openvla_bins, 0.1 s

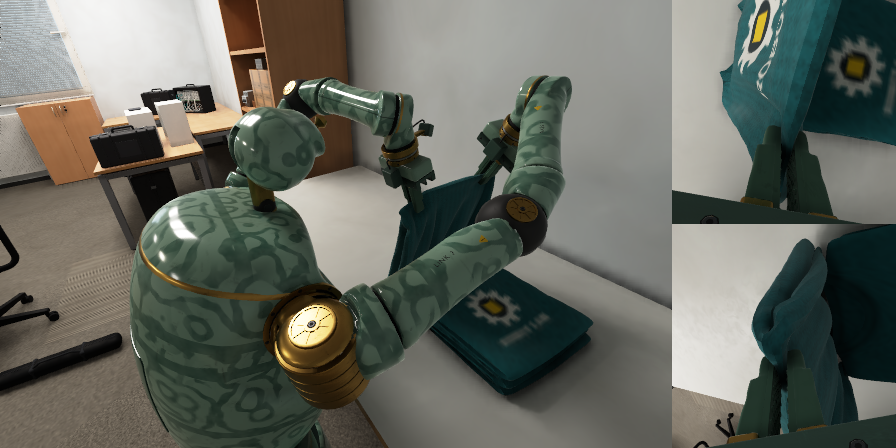R 340 -110 765, -18 56 81, 45 77 -44, 7. L 172 -41 707, 35 74 58, 47 39 -79, 7. Base. Camera 623, -9 -87 -48

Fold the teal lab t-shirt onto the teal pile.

132 130 126 129 129 127 12 132 130 126 126 128 128 12 128 128 128
